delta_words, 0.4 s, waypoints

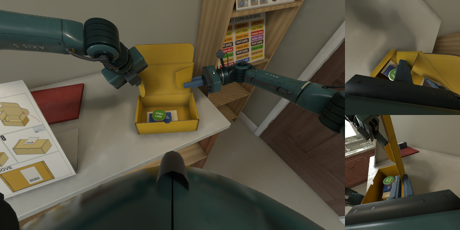R 54 346 449, -98 21 -5, -5 -1 100, 8. L -123 297 396, 7 85 52, 79 -36 50, 0. Base. Head 0 50. Camera 472, 0 77 64, 100 0 0

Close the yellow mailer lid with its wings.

R left 1 up 1 away 2 tipnear 1 cw 1 close 1 L right 43 away 30 tipaway 2 ccw 3 tipleft 4 B500500500 E500500
